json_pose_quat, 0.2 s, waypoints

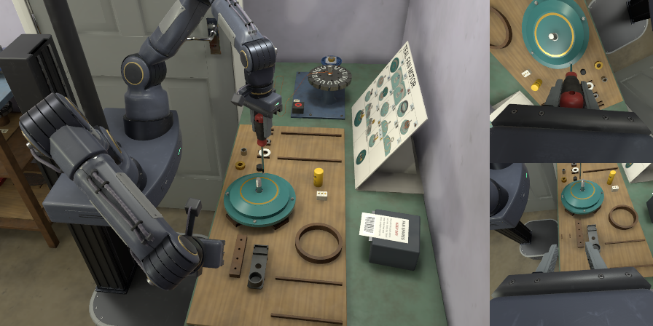R 389 -419 213, 1 71 -71, 100 -2 0, 50. L 455 -12 209, 0 0 -100, -82 58 0, 32. Base. Camera 605 -986 958, -15 74 -66, 99 15 -6
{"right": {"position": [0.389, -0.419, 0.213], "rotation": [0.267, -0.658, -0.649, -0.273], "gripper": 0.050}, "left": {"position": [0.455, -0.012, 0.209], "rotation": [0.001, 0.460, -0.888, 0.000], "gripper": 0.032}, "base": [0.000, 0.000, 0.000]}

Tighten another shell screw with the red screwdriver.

{"right": {"position": [0.389, -0.419, 0.212], "rotation": [0.266, -0.659, -0.649, -0.271]}, "left": {"position": [0.454, -0.013, 0.209], "rotation": [-0.001, 0.665, -0.747, -0.001], "gripper": 0.000}, "base": [0.000, 0.001, 0.000]}
